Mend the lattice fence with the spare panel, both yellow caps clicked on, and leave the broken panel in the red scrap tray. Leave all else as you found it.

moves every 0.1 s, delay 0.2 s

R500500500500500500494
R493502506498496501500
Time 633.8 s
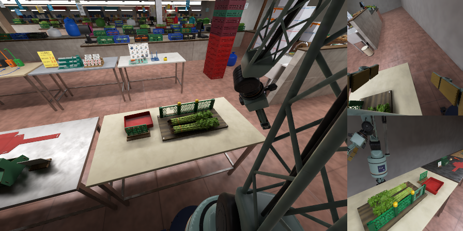C543 R623611375568571521494533406176e554447301

R481506516495489502488
R473509522493485503500
R472510524493483503494
R472509524494483503500
R472509524494483504494
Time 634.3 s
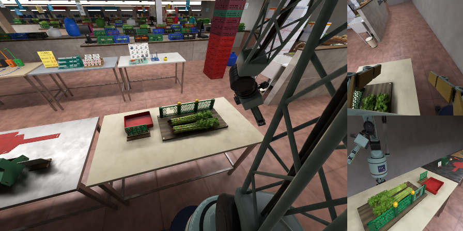C543 R615613382562574526510525404161e553448302

R471509524494482504500
R472508524494482504494
R472508524495482503500
R471509524496482503494
R471509524496482503500
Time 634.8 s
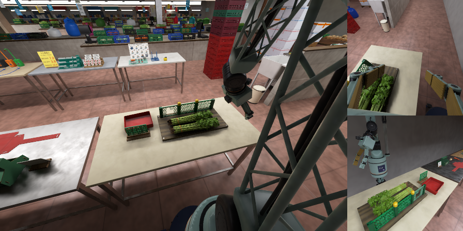C543 R600618395549580533539514409145e550449306

R472509524496482503494
R471509524496482503500
R471508524496481503494
R471508524497481502500
R472508525498481502494
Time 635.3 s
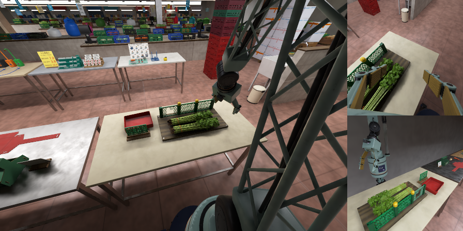C543 R584624408535585539566507426129e549451312

R471508525498481502500
R471508525498482502494
R471507526499482502500
R470507525499481502494
R471507525499481502500
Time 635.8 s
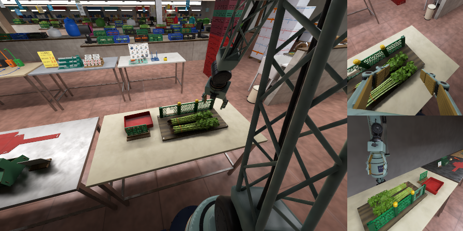C543 R568629422520588544588504452113e548455321

R471506526500481502494
R471506526500481502500
R471505526501481501494
R470505527501481501500
R470505527502481501494
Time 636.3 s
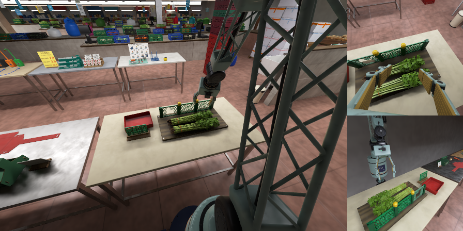C543 R550635436502589546599504488094e546461333

R470504527503481502500
R470505527503482502494
R471506527504482501500
R471506527504481501494
R471506526505482501500
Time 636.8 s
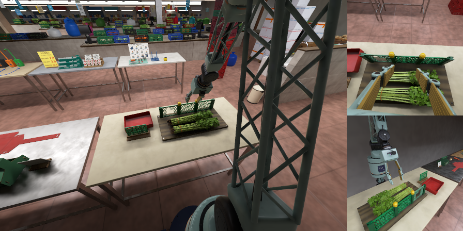C543 R535640449487588546598504519081e545466343

R471508525505482502494
R472510525505482502500
R474512525506483501497
R478513520505486501500
R486513513503490502500
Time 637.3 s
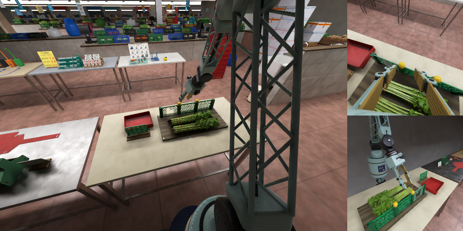C543 R520645462472585545586501551066e544475355

R494509507502494502500
hold
hold
hold
R499502501500500500491
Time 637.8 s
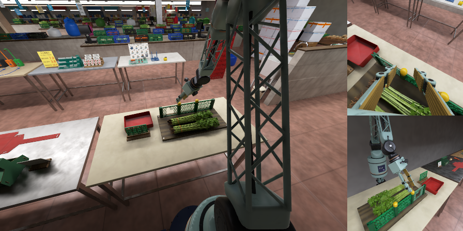C543 R514650467465583544578500562066e544482364

R496506503
R493512505500500500481
R493517505
R496519503501500500497
R499515501
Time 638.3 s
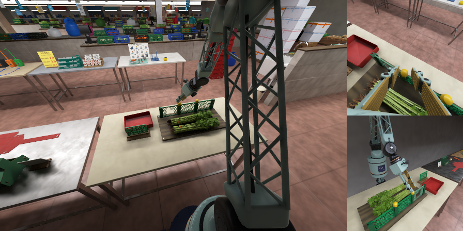C543 R512654468465583544578500562047e543484366

R500511500
R500506500
hold
hold
R500499500500500500460
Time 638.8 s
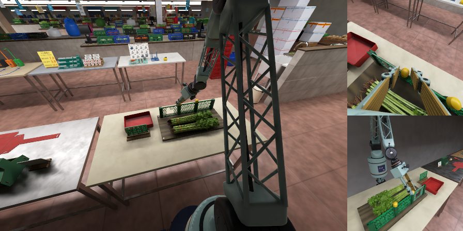C543 R511660469465582545578500562043e542489371

R500500500500500500460
R500500500500500500460
hold
R500500500500500500468
hold
hold
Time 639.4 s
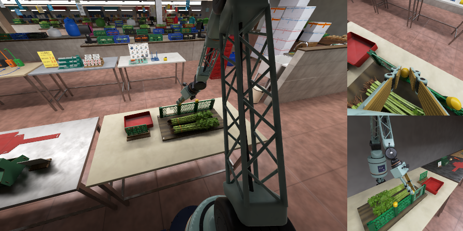C543 R511660469465582545578500562030e542489371

hold
R500491500
R499482499
R495476495500497500500
R489482490500492500500
R478495480499487500500
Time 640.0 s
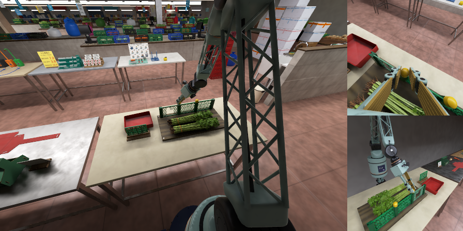C543 R511654468464582544577499564030e542485367

R469507469499483501500
R464516466500482501500
R464520465499482501500
R464519464499482501500
R463520465499482501500
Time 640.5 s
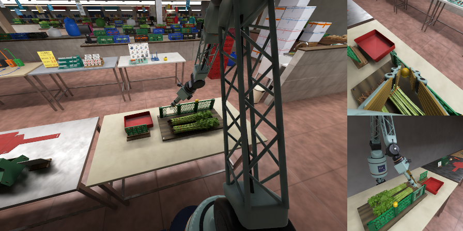C543 R496656455455582534558499581030e538484365

R464520465499482501500
R464521464499482501500
R464520464499482501500
R464520465499482501500
R466525467499482500500
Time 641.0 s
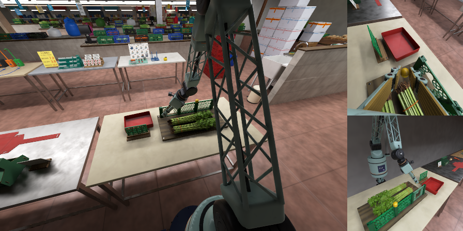C543 R474668434446582516526499597030e527491371

R468530469499482501500
R474537475499483501500
R481542482499485501500
R489540489499488501500
R496533495500492501500
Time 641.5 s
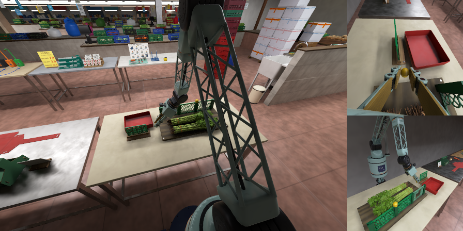C543 R460683420444583498496499600030e517501378

R500523499500496500500
R500515500
R500507499
R500503500
R500501500
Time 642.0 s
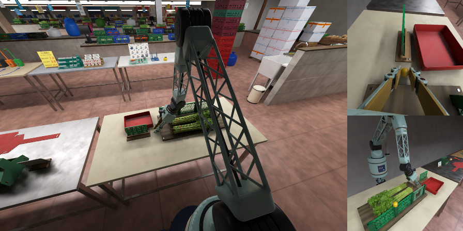C543 R458697417444582492486500599030e514515388

hold
R500501500501500500518
hold
hold
hold
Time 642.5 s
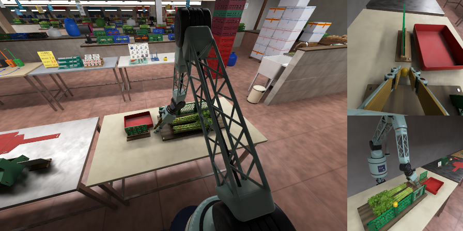C543 R458697417444582492486500599031e514515388

hold
hold
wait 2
R500489500
R500476500
R502461502
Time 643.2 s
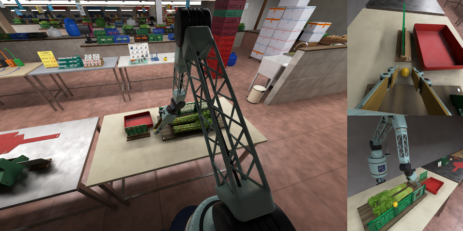C543 R458697417444582492486500599048e513515388

R503454506500499500496
R508451512499498500500
R512454519499498500494
R517461527499497500500
R521468533
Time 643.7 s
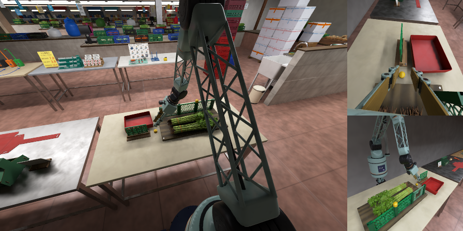C543 R461674421444583492485499599042e518500377

R525476538499498500500
R527481540500498500496
R527485542500498501500
R528487544500498501500
R528490544501498500500
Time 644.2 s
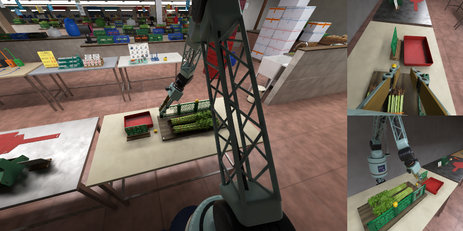C543 R473658440445583489480500598038e527496376

R528493542501499500496
R524505538501499500500
R520518531501499500492
R510527518
R504528506501500501494
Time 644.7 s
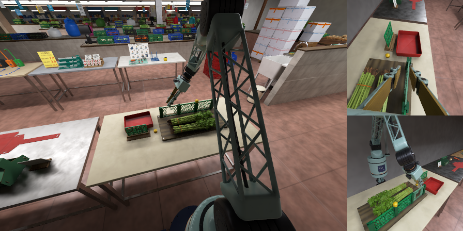C543 R488656462446583486476501597031e537506385

R500525501
R500520501
R500511500
hold
hold
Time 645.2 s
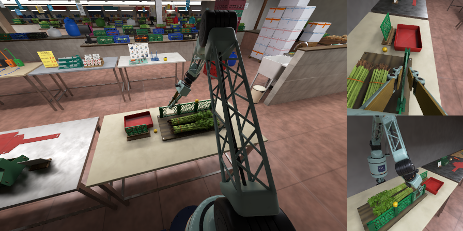C543 R490669465445582485475501597020e539517392

R500500500501500499480
hold
hold
hold
hold
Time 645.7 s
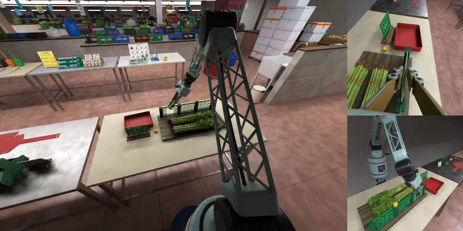C543 R490669465446583487475500597004e539516392

hold
hold
hold
R500485500
R500470500
R500457500
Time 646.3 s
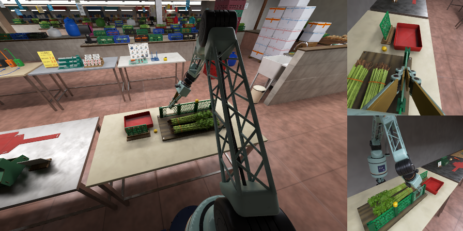C543 R490669465446583486475500597003e539516392

R500453500
R500450500
R500450500
R496451499500500501500
R490455499501499502500
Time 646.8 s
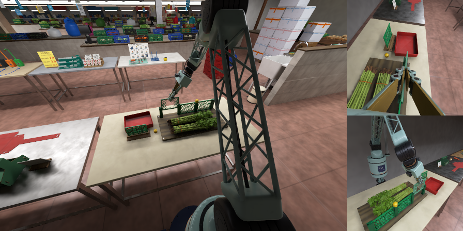C543 R490644465446583487476499597003e539503383

R473471497503498502500
R457491497504498502500
R448508496504499502500
R449515495504499502500
R450518495504499502500
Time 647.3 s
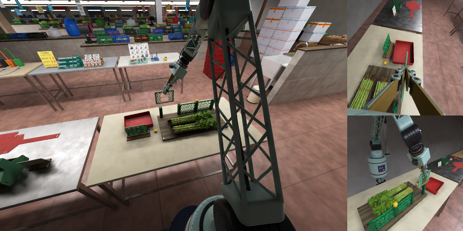C543 R473629464445583490473494596003e530494374

R451519495504499502500
R451519495504499502500
R450519495505499502500
R450520495505499502500
R450520495505500502500
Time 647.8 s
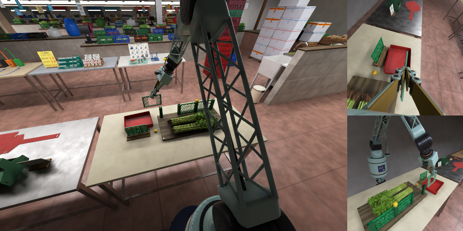C543 R446639461443582494471486595003e515498375

R450519496505500502500
R451518496504499502500
R455519496504499502500
R461519496504500502500
R473516497504500502500
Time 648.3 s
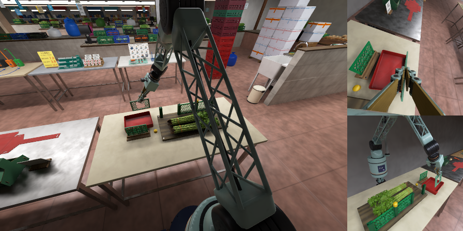C543 R421648459442581498469480593003e502503375

R484512499
R493508500
hold
hold
hold
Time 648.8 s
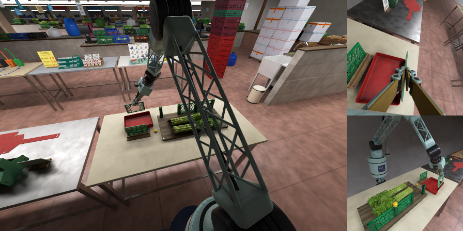C543 R410655458441580501469476592003e494507376

R500508499
R499517498
R499525499
R500529499
R500528499
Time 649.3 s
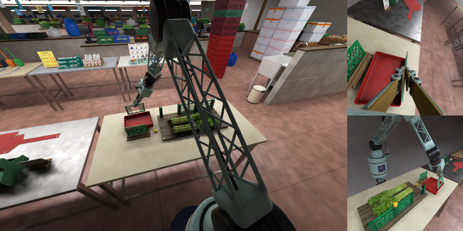C543 R410660458441580501469476592003e493509377

R500523500
R501517500
R501512500501500499540
R500506499
hold
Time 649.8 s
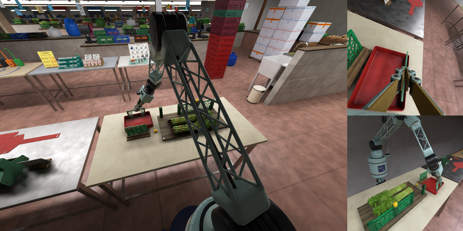C543 R410673458440580501469476592003e491517382

hold
hold
hold
R501501499
R503506491
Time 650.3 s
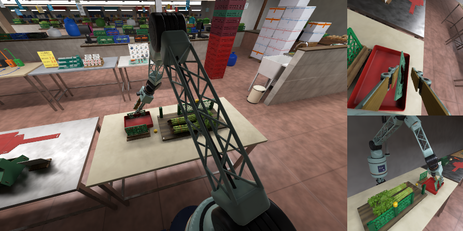C543 R410674457441581502469475592046e490518383

R506513483
R508519477
R509522475
R508525477499500500500
R507527479
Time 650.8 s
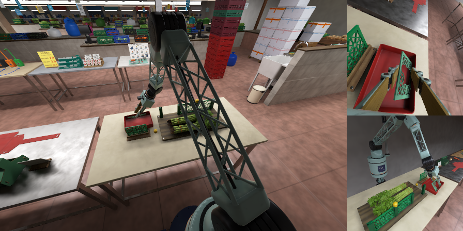C543 R413681448441580502469475592046e490518382

R506525482
R506519483
R505506487
R503496489
R502494494
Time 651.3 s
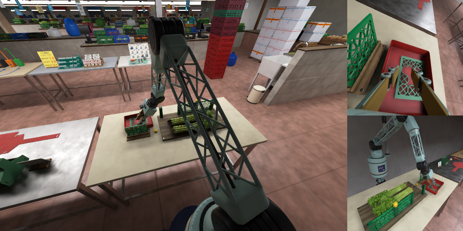C543 R417692438440580502470475592046e489521384

hold
R500501500
hold
hold
hold
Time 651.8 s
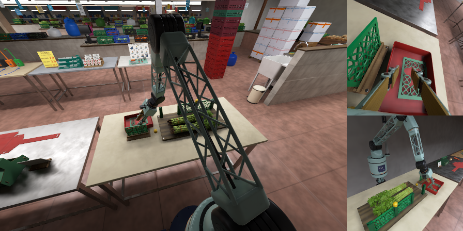C543 R417691437441581502469475592046e489519383

R499488500
R500474500
R501461499499500500500
R500455497498501499497
R501451492497501499500
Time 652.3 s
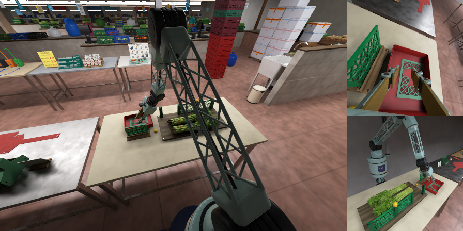C543 R417680437441580502470476592046e491512379

R502451484496501499494
R505458474494501498500
R506468462493501498497
R508482454493501498500
R509496451493502498497
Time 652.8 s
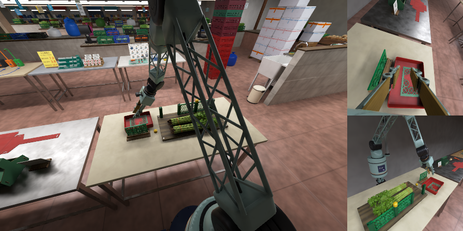C543 R419658428443582498472482594037e495496367

R508512455493501499500
R506523464494500499493
R503530481495500499500
R500530493496500499493
R500526500
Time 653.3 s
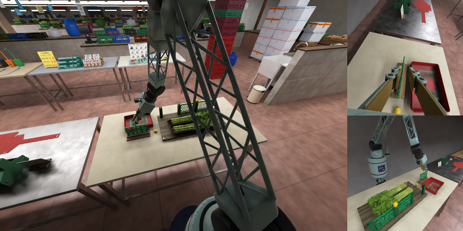C543 R423661405444583493476492597027e495488358

R500520501
R501510501
R500504500
hold
R500500500501500500480
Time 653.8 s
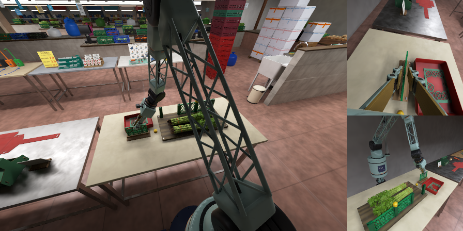C543 R423672405444583490475494597020e492496366

hold
hold
hold
hold
hold
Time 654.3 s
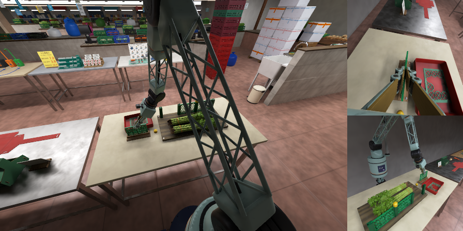C543 R423672405444583491475494597004e492496365

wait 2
R500488499
R501475499
R503466499
R506464503
R517468514498499500500
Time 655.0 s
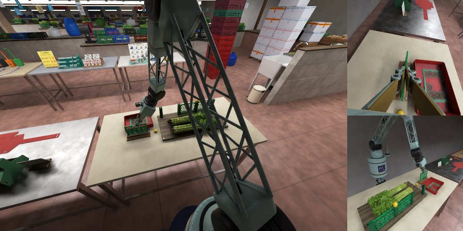C543 R423666405444583491476494597003e493492362

R529473526
R535480533498500500500
R537483534
R537486535
R537487534499500500500
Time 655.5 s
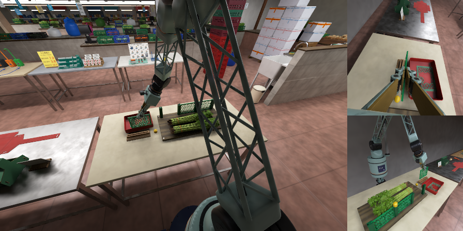C543 R434650414445583490475495597003e505484358

R537486533
R537485534499501499500
R536485534
R536486535
R536486535500500500500
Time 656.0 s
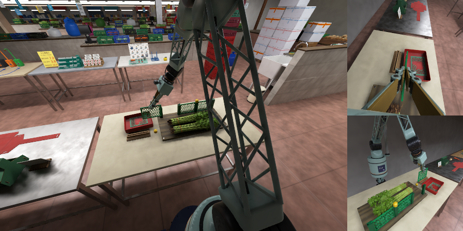C543 R457641435445583488475498597003e522486365

R536486534
R536486534500500500500
R536486533500501500500
R533489531
R529492527500500500500
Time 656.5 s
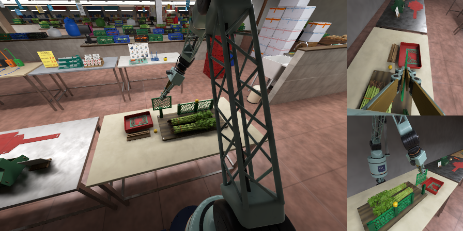C543 R476633452445583487475499597003e531490371

R521497520
R512502513500501500500
R505503507
hold
hold
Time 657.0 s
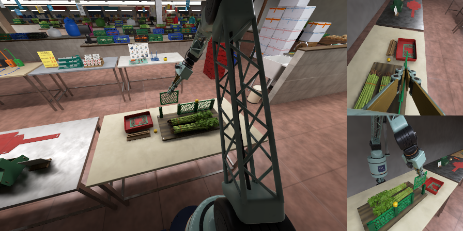C543 R490630465445583486475500597003e539497377

hold
R500508499
R500516499
R500518500
R500514500
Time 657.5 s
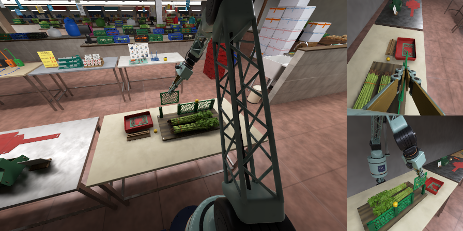C543 R490632465446583487476500597003e539497378

R500511500
R500509500
R500505500
hold
hold
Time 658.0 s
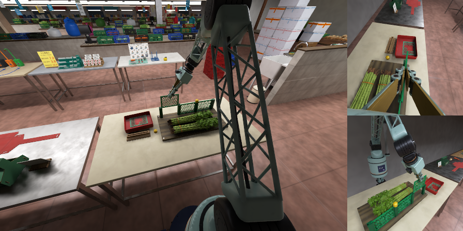C543 R490639465445583486476500597003e539501381

R500511500
R500524500
R500533501
R501536500
R501537500
